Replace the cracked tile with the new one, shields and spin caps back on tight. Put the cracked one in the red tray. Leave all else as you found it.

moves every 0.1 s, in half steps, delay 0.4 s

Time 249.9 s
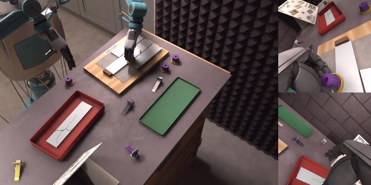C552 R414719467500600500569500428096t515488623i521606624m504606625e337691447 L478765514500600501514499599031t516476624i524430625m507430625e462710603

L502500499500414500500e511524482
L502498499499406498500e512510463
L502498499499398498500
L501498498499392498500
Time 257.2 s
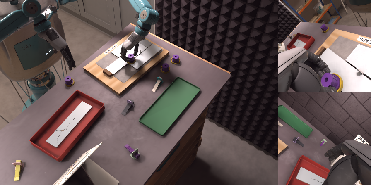C552 R414719467500600500569500428096t515488623i521606624m504606625e337691447 L478766514501600501572499569031t515476624i524431625m506431625e464712589

L498500501498424501500e486468517
L498500501500428500500e494488508
L500500500500426500500e501502498
L502500499499418498500e508514485
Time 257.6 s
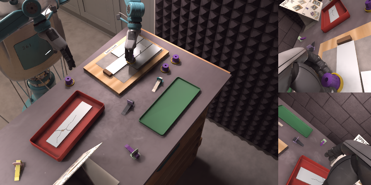C552 R414719467500600500569500428096t515488623i521606624m504606625e337691447 L478766514500600501507499600032t515477624i524430625m506430625e461706605

L501498498499410498500e512512469
L501498498498400499500
L501500498499394498500
L502500499500390500500
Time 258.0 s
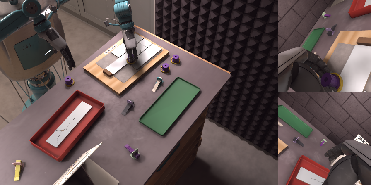C552 R414719467500600500569500428096t515488623i521606624m504606625e337691447 L478766515499600501455499589032t515477624i524430625m506430625e460703607

L500500500500388500500e491474392
L500500500502390499500
L500500500502390499500e483492399
L498502501502390499500e478496402
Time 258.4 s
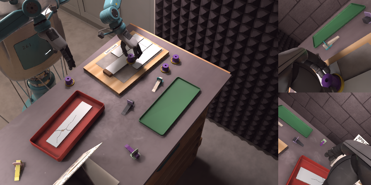C552 R414719467500600500569500428096t515488623i521606624m504606625e337691447 L478766514500600500404500528032t515477624i524430625m506430625e461701590

L498500501502390499500
L498500499500390500500
L500502500500392500500e486530437
L500502500502428501500
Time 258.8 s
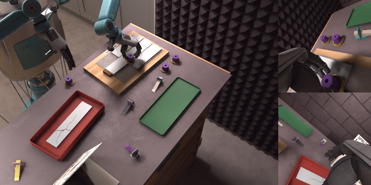C552 R414719467500600500569500428096t515488623i521606624m504606625e337691447 L478766514500600499409500458032t515477624i524430625m506430625e459699574

L499500498502472499500
L498498501500494500500
hold
Lt500499500i500501500m500501500
